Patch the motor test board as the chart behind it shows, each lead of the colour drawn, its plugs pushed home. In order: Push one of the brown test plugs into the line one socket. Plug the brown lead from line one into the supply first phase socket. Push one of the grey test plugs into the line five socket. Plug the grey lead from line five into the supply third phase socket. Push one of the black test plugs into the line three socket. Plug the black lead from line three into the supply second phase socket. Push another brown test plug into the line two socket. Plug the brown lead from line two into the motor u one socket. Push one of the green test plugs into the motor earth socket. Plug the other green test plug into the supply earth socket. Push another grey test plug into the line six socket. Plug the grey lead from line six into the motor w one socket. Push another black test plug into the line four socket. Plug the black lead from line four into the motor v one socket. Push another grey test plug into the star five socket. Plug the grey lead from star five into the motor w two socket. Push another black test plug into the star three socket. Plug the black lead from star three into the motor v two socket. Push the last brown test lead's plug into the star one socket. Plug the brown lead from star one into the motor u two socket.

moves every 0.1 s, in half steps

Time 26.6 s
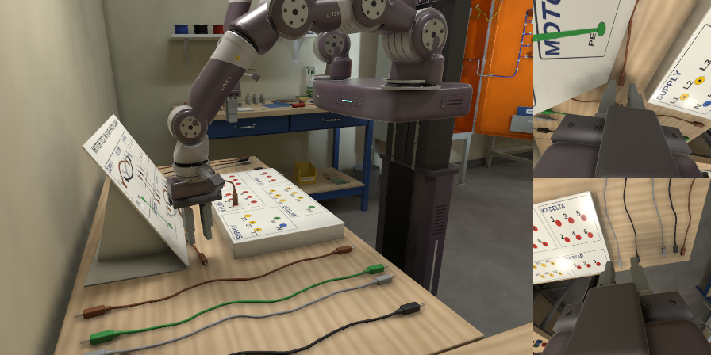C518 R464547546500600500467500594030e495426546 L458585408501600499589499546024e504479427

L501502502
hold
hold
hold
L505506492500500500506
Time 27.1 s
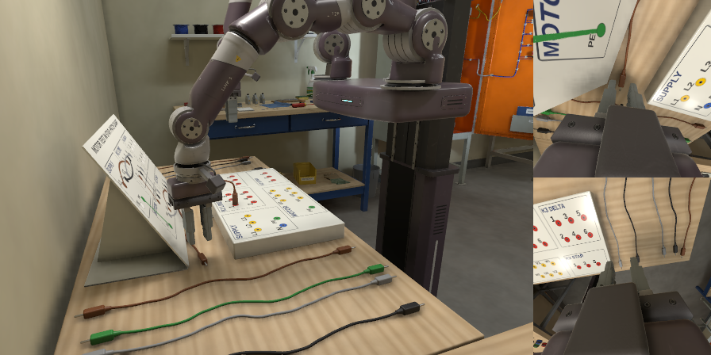C518 R464547546500600500467500594030e495427546 L458585408500600499589500546024e504479427

L510516485
L514528477
L516536476
L511538484
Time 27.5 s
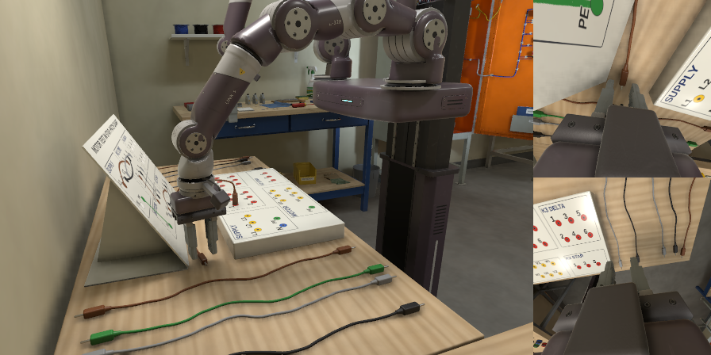C518 R464547546500600500467500594030e495427546 L460591404500600499589500546030e505484424

L506536491
L503526498
L503516501
hold
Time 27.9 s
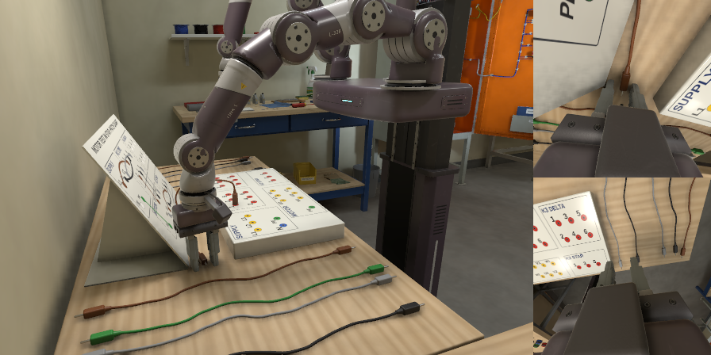C518 R464547546500600500467500594030e495426546 L461597403500600499589500546029e505490424

hold
hold
L503500501500498500470
hold
hold
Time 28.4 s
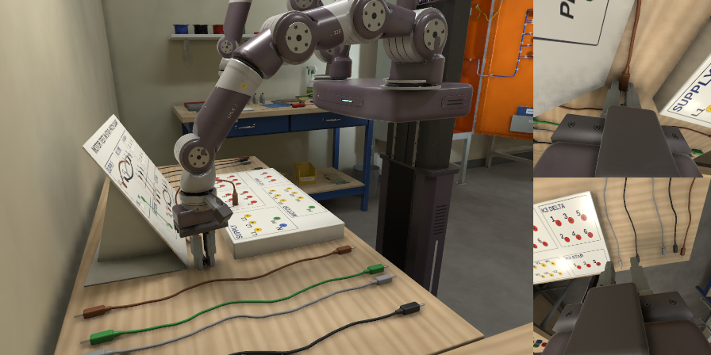C518 R464547546500600500467500594030e495427546 L461597403500600499588500547014e505490424

hold
hold
hold
R505496490497498499510 L502488499498500501500
R513492476493496497500 L502472499497500502500
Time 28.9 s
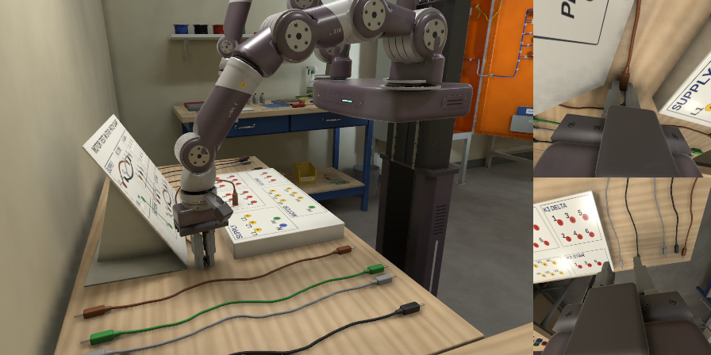C518 R465547544501600499466501594040e495426545 L461596403500600498588501547012e505489424

R526486454489490493500 L503446501490502506500
R537482433485484490500 L509426506482502509500
R544478415481482488500 L519414519477502516500
R551474403479480485500 L528410534479504522500
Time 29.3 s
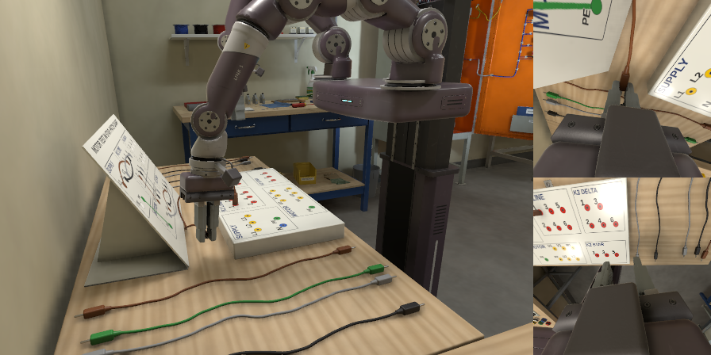C518 R472543529509599489457514589040e499424541 L463580405490598485588516544012e507471428

R552472398476478484500 L538412554489506528500
R552472398473476483500 L546418568502506529500
R552470398473476483500 L551424576516506530500
R552470398476478484500 L553428580528504530500
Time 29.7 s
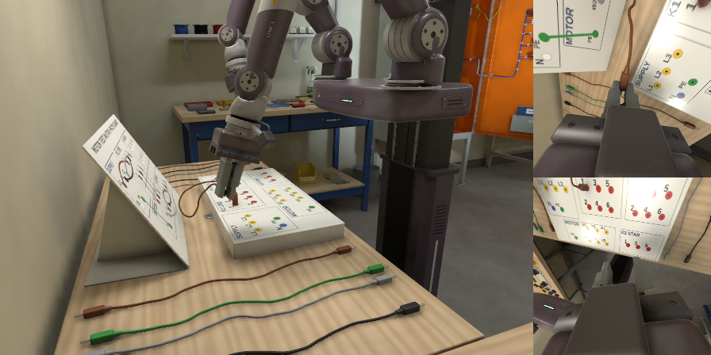C518 R483537508523594476445533577040e502422533 L472563420467594489585534541012e519449436

R551472396476478484500 L554434582534500529500
R550472397475478482500 L557444589542498526500
R548474403476478484500 L560456595550496524500
R546480411477480486500 L566470600556494520500
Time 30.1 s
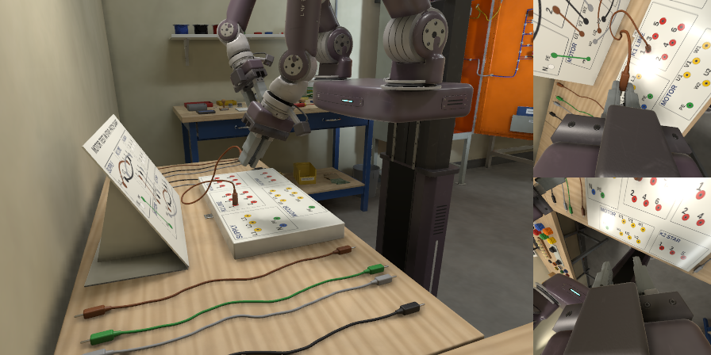C518 R493532487538586467439550561040e504423525 L484552438451585516577534554012e525435435

R539494422482486490500 L568482604563492515500
R528510434489490493500 L568490604567488513500
R515522451492496495500 L562492594562486509500
R508526467 L552492578555488506500
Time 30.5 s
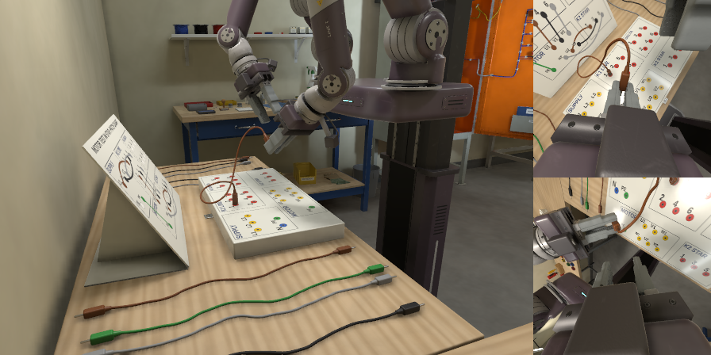C518 R498535475544582463438557554040e503428517 L497550459441567545569512572012e525441430

R505522481 L537494557543492505500
R504514488 L525496534527494502500
L512498516513496502500
L506500506
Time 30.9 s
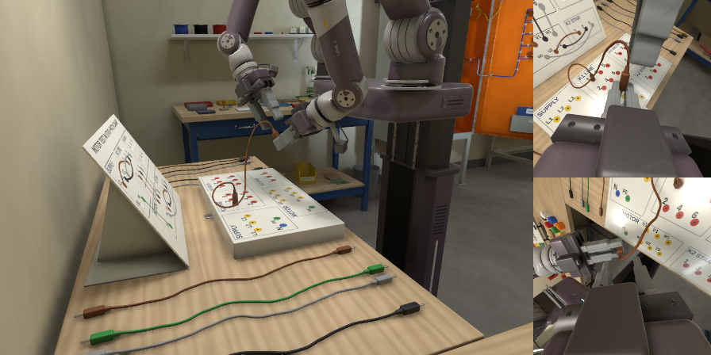C518 R499538472544582463438558554040e501430514 L501549465438558553566500575012e522449426

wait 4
L501498502
R501500502
hold
hold
R502498503
hold
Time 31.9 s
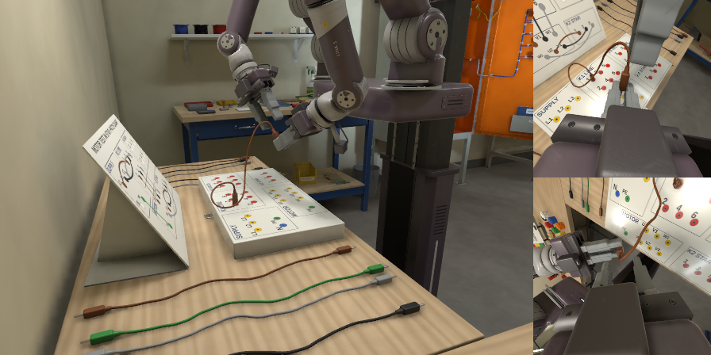C518 R498538473544582463438558554040e501430514 L501549465438558553566501575012e522449425

hold
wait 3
R502504496
R504510491
R507520481
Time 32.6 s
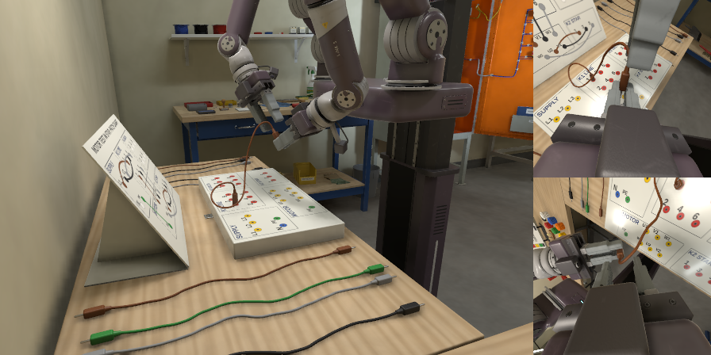C518 R499539471544582463438558554040e501431513 L501549465438558553566501575012e522449425

R509528476
R509528476499500498500
R510522482
R508514490
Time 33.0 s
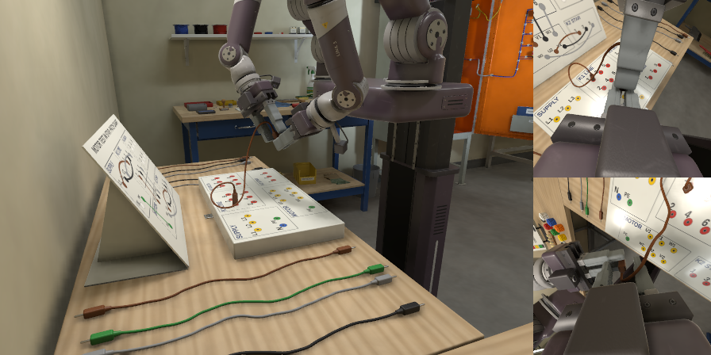C518 R501545466545581463439558553040e499436508 L501549465438558553566501575012e522449426

R507508496
L502498503
hold
R501498502
R501498502498500501460
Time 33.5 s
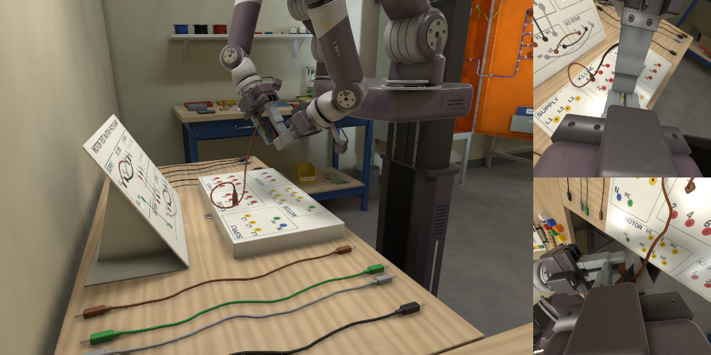C518 R501546466545581463439558553040e499437507 L501549465438558553566501575012e522449426

hold
hold
hold
hold
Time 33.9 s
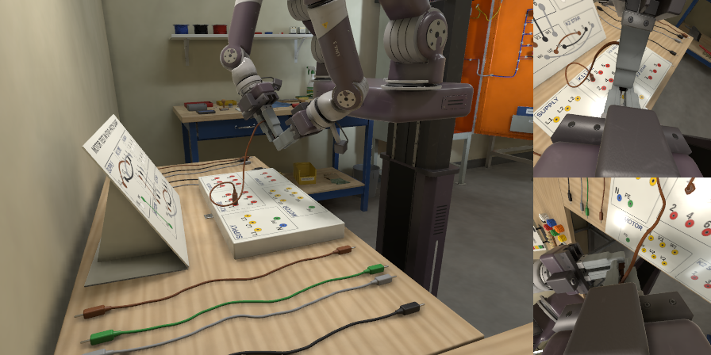C518 R501546466545581462439558553012e499437507 L501549465438558553566501575012e522449426

hold
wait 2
L501500502500500500518
hold
hold
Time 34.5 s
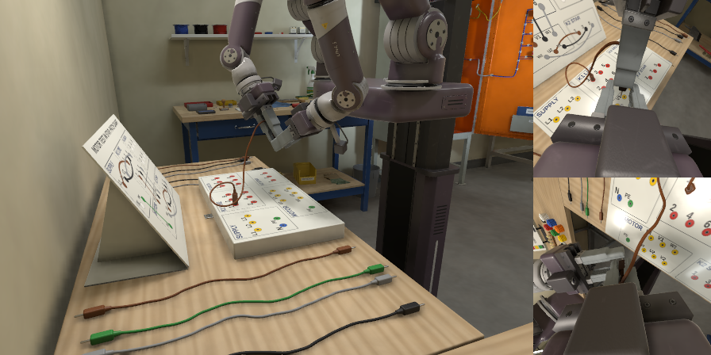C518 R501546466545581462439558553012e499437507 L501549465438558553566501575030e522450426

hold
L504494500
L510488494
L519484481496500498500
L524480467491500494500e546454486
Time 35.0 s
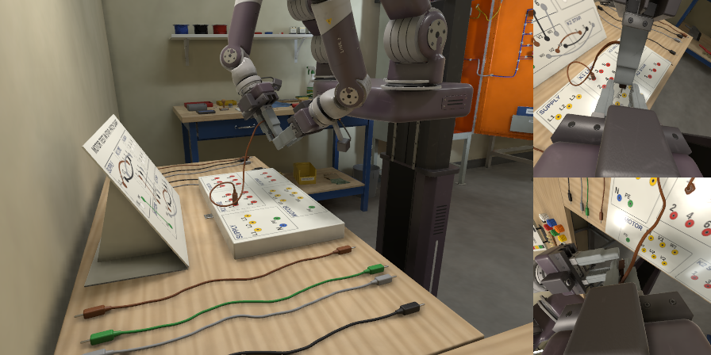C518 R501546466545581462439559553012e499437507 L502548464438558553566501575030e525447423

R501500497503498501500 L521482450481498484500e558432507
R499504487504496502500 L514490435470496474500e556418534
R494508471509494506500 L507500423462490465500e549422554
R487514452513490511500 L503506416456482459500e540436562
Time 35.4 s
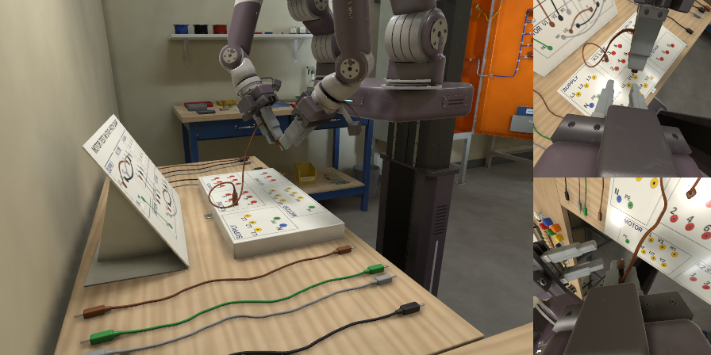C518 R501547464545582465437557553012e499438504 L506546452447574541564504576030e536432428

R481520434519490516500 L504506414457472456500
R477524420522490521500 L511502414463464455500
R476526411521494527500 L516500415468456456500
R474528408520498532500 L520498418473448460500
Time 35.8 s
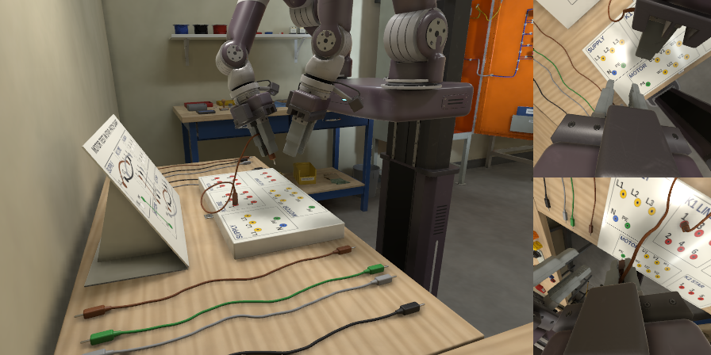C518 R496552447534593484426537556012e504446492 L508547432472596505545509589030e539424436

R474532411518504533500 L519498423479444466500
R473538418516508535500 L518496430487440471500
R476550430514508534500 L515496437495436477500
R482560443512508528500 L513498445505436485500
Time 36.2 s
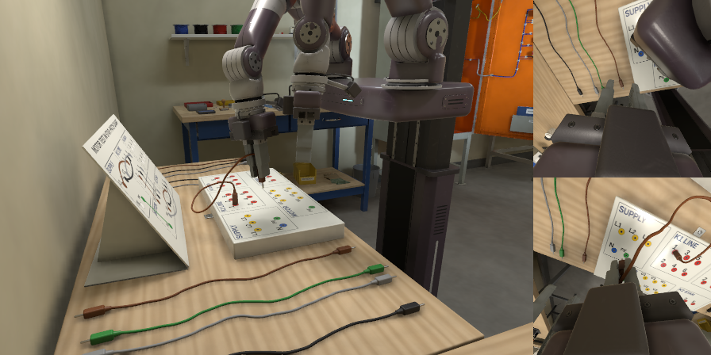C518 R491559431513599495422514561012e510460479 L512547418493599489512511599030e535424433

R488560461510508520500 L509498453514442492500
R493554476505506511500 L505498457515452498500
R497540490 L503498466513464502500
R499524498499500503500 L502498476508478502500
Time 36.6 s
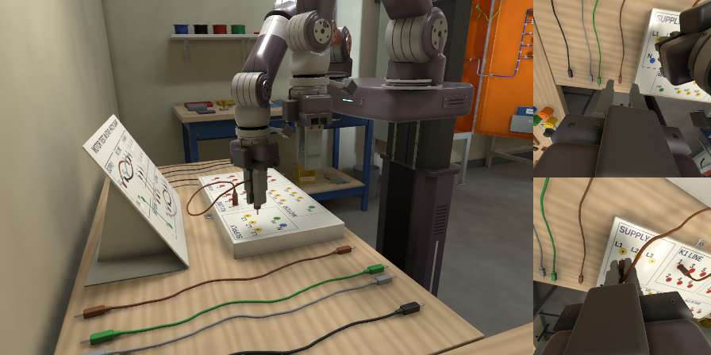C518 R488573423501600501424500565012e512475474 L513547406500600499471501596030e536426425

R499510503 L501498486
R500504504 L501498495500498500500
hold
R502498503
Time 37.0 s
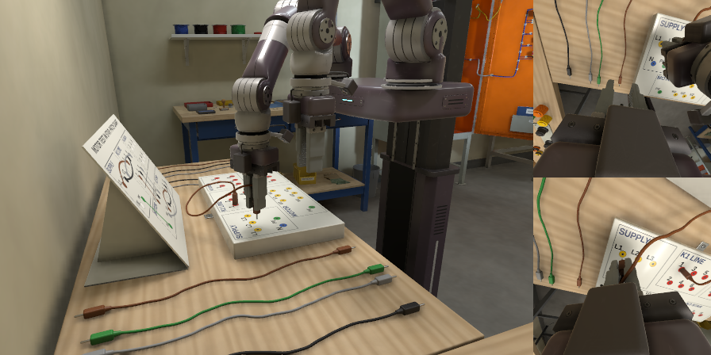C518 R488574423500600501424500565012e512476474 L513547404500600501467499594030e537427423

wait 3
L502498503
L501498506
R500498504
hold
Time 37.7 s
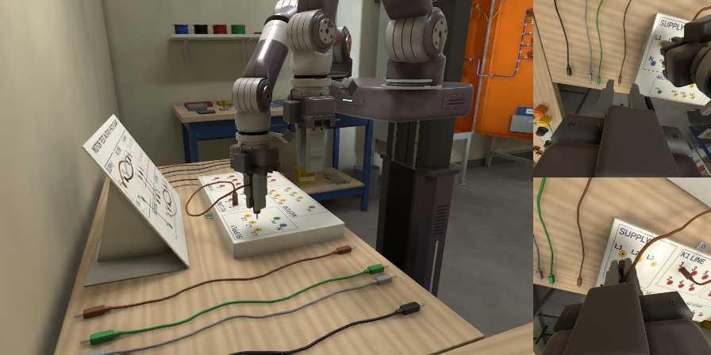C518 R488574423501600501424500565012e512476474 L513547404500600500467500594030e536427423

hold
hold
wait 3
R503510505
R504524507499502498500
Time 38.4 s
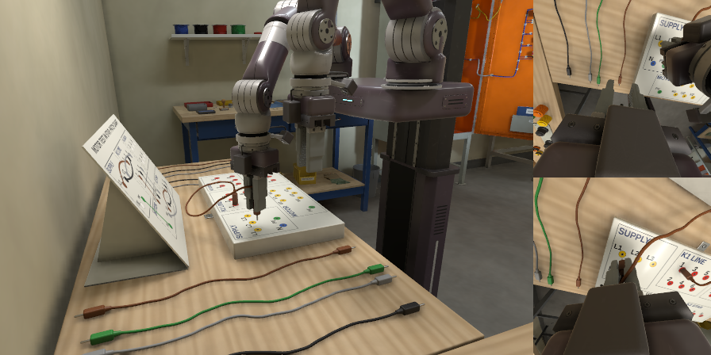C518 R488576423501600501424500565012e512477474 L513547404500600500467500594030e536427423

R503528505 L501498502
R500522504
R499518503
R499514498
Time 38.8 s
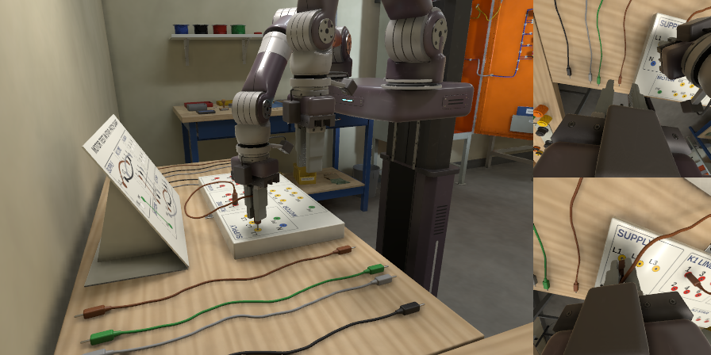C518 R488581424501600501424501565012e511481473 L513547404500600500467500594030e536427423

R500508500
R501504502
hold
hold
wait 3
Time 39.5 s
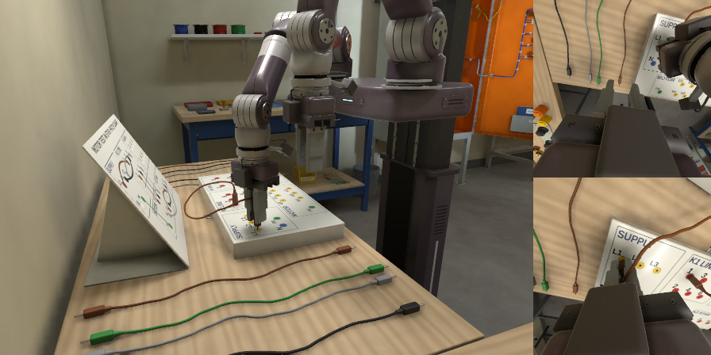C518 R488582423501600501424501565012e511483473 L513547404500600500467500594030e536427423

R502508503
R502516503
R502518503
R502520503
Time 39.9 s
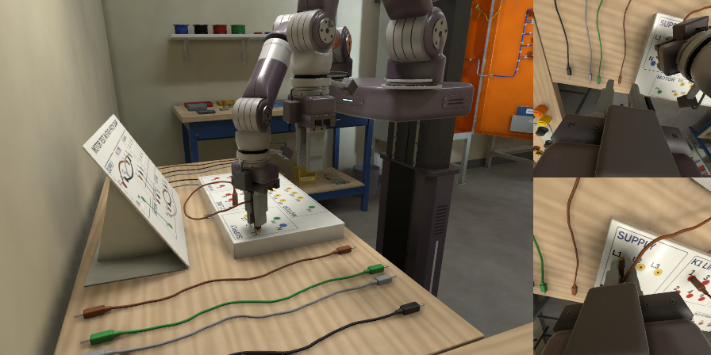C518 R488584423501600501424501565012e511484473 L513547404500600500467500594030e536427423

R502518503
R502516503
hold
hold
hold
